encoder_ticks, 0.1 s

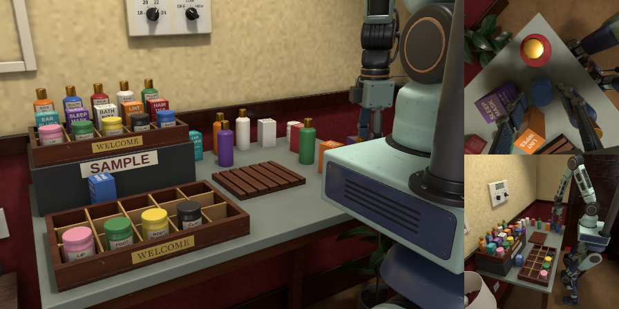R joints 11 27 -23 132 25 24 62, 327 -187 871, 0 0 -100, -89 46 0, 62. Torso joints 377. Base. Camera -311 536 1192, 83 -45 -33, -48 -88 -2
2176,2360,1785,3551,2334,2326,2756,62,377,0,0,2048

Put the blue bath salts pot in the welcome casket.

2175,2361,1785,3551,2334,2326,2756,41,377,0,0,2048
